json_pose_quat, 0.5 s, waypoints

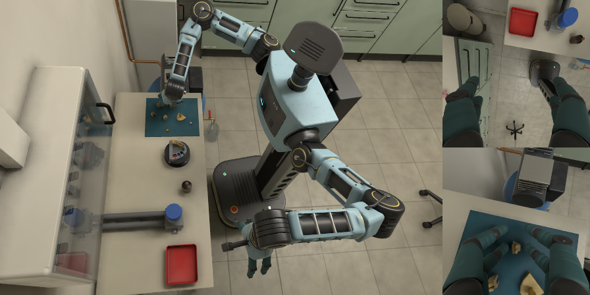R 444 -275 38, 3 -45 -89, -100 -7 0, 25, tips 19 -20 131, 19 21 131, -19 21 131, -19 -21 131. L 342 456 339, 0 0 -100, 0 -100 0, 112, tips 19 66 131, 19 -66 131, -19 -66 131, -19 66 131. Base. Camera 536 536 1133, -21 -42 -88, -96 24 12
{"right": {"position": [0.444, -0.275, 0.038], "rotation": [0.159, 0.712, -0.663, 0.171], "gripper": 0.025, "thumb": [0.019, -0.020, 0.131], "index": [0.019, 0.021, 0.131], "middle": [-0.019, 0.021, 0.131], "ring": [-0.019, -0.021, 0.131]}, "left": {"position": [0.342, 0.456, 0.339], "rotation": [0.001, 1.000, 0.000, -0.001], "gripper": 0.112, "thumb": [0.019, 0.066, 0.131], "index": [0.019, -0.066, 0.131], "middle": [-0.019, -0.066, 0.131], "ring": [-0.019, 0.066, 0.131]}, "base": [0.000, 0.000, 0.000]}

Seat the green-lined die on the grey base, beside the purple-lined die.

{"right": {"position": [0.444, -0.275, 0.031], "rotation": [0.158, 0.712, -0.663, 0.171], "gripper": 0.007, "thumb": [0.019, -0.011, 0.131], "index": [0.019, 0.011, 0.131], "middle": [-0.019, 0.012, 0.131], "ring": [-0.019, -0.011, 0.131]}, "left": {"position": [0.342, 0.455, 0.339]}}
